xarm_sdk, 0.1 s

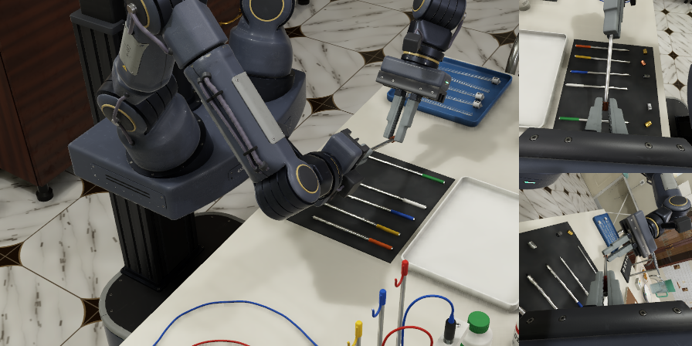R 459 -123 117, 0 94 -34, 40 32 86, 5. L 459 -5 85, 0 -63 -78, -100 -1 0, 9. Camera 938 -1023 896, -47 62 -62, 82 57 -5
right.set_servo_cartesian([458.7, -122.6, 117.3, 111.9, -22.3, 171.5])
right.set_gripper_position(39)
left.set_servo_cartesian([458.8, -5.2, 84.6, 180.0, -39.2, -89.5])
left.set_gripper_position(70)

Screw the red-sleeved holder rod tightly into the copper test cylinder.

right.set_servo_cartesian([459.5, -123.0, 116.9, 111.9, -22.3, 171.6])
right.set_gripper_position(155)
left.set_servo_cartesian([458.7, -5.4, 84.9, 180.0, -39.3, -89.5])
left.set_gripper_position(0)
